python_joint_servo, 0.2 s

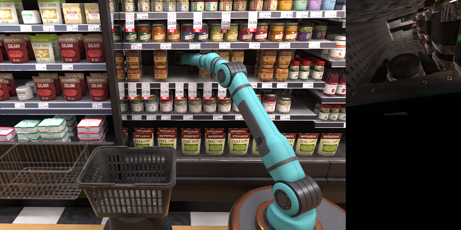R joints 64 47 49 -85 110 -82, 280 -943 973, -99 -9 -5, -9 100 0, 72. Camera 523 729 1328, 2 -90 -43, -100 -2 -1
arm.servo_j([1.124, 0.827, 0.859, -1.477, 1.915, -1.428])
arm.gripper.move(0.072)

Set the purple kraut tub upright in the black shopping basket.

arm.servo_j([1.124, 0.828, 0.857, -1.480, 1.916, -1.431])
arm.gripper.move(0.067)
